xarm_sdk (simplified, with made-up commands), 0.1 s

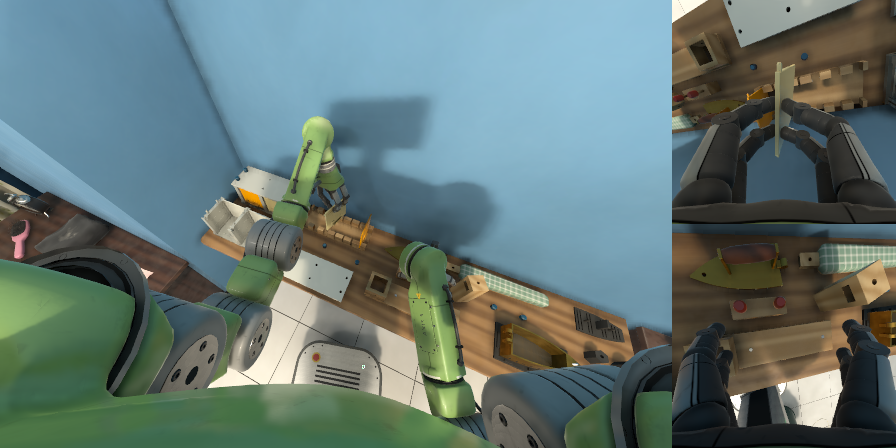R 380 -219 983, 24 -33 -91, -34 -91 24, 126, tips 18 -74 147, 18 74 147, -18 74 147, -18 -74 147. L 571 95 1047, -12 -19 -98, 52 83 -22, 1, tips 18 3 144, 18 -13 147, -18 -14 147, -18 2 142. Base. Camera 102 12 1652, 54 9 -84, 17 -99 0
right.set_servo_cartesian([380.0, -219.5, 982.5, 165.3, -19.6, -15.7])
right.set_gripper_position(850)
right.move_thumb(18.4, -73.9, 146.7)
right.move_index(18.4, 73.7, 146.7)
right.move_middle(-18.4, 73.7, 146.7)
right.move_ring(-18.4, -73.7, 146.7)
left.set_servo_cartesian([571.4, 95.3, 1047.3, -167.2, 0.1, 148.0])
left.set_gripper_position(4)
left.move_thumb(18.2, 3.1, 143.7)
left.move_index(18.4, -13.5, 146.8)
left.move_middle(-18.4, -13.7, 146.8)
left.move_ring(-18.4, 2.3, 141.8)
base.move(0.0, 0.0, 0.0)

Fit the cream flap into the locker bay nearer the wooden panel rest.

right.set_servo_cartesian([380.3, -219.4, 982.6, 165.3, -19.6, -15.7])
right.move_index(18.4, 73.6, 146.7)
right.move_middle(-18.4, 73.6, 146.7)
left.set_servo_cartesian([557.6, 136.2, 1052.3, -167.2, -0.2, 138.5])
left.set_gripper_position(1)
left.move_thumb(18.0, -0.9, 141.8)
left.move_index(18.4, -5.4, 143.5)
left.move_middle(-18.4, -5.4, 143.5)
left.move_ring(-18.4, -5.0, 138.2)
base.move(0.1, 0.0, 0.0)
